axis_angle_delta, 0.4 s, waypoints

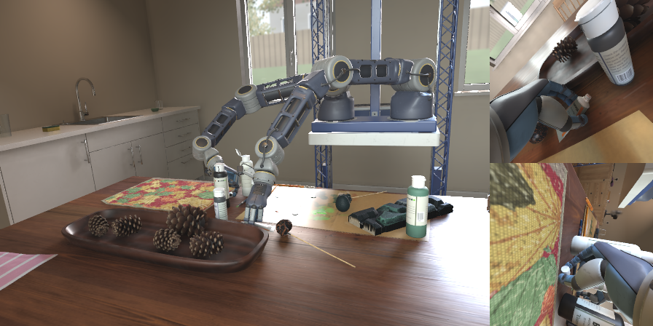R 560 -444 12, 59 25 -77, -38 92 1, 5, tips 12 26 104, 13 50 105, 6 37 55, -9 35 50. L 790 -261 14, 2 -13 -99, -99 -15 0, 27, tips 13 -18 104, 20 -57 105, 5 -58 105, -9 -34 54. Camera 1618 125 416, -88 -42 -24, -41 91 -7

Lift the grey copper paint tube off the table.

right position: 0.0 0.0 0.3; gripper: 0.0; thumb: 0.0 0.6 -0.2; index: 0.0 -0.6 -0.2; middle: 0.0 0.0 0.0; ring: 0.0 0.0 0.0
left position: 0.0 0.0 0.2; gripper: 1.1; thumb: 0.1 -1.5 -0.4; index: -0.1 0.7 -0.2; middle: 0.0 0.7 -0.3; ring: 0.0 0.0 -0.3
